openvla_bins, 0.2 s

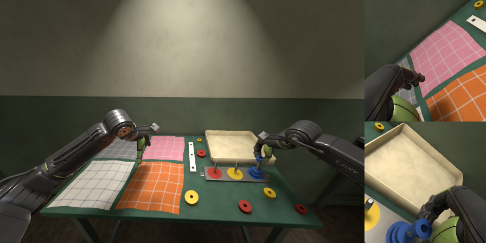R 355 166 550, 0 90 44, 4 -44 90, 23, tips 15 27 124, 24 65 125, 6 65 126, -10 43 56, -22 42 51. L -170 135 540, 0 90 43, -4 43 -90, 96, tips 15 12 123, 21 -106 124, 4 -106 125, -13 -107 122, -28 -104 102. Base. Camera 1310, 0 -90 -44

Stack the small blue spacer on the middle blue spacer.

133 134 134 128 128 128 24 128 128 128 128 128 128 128 128 128 128 128 128 128 128 128 128 128 128 128 128 128 255 128 128 128 128 128 128 128 128 128 128 128 128 128 128 128 128 128 128
